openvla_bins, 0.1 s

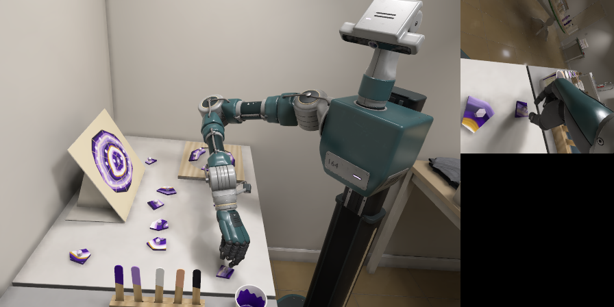R -7 290 857, -32 91 26, 65 41 -63, 9, tips 15 29 125, 15 64 125, 6 43 74, -10 40 66, -22 39 59. Base. Camera 1512, 10 -88 -47

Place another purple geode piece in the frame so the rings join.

128 129 129 128 128 128 24 128 128 128 128 128 128 128 128 128 128 128 128 128 128 128 128 128 128
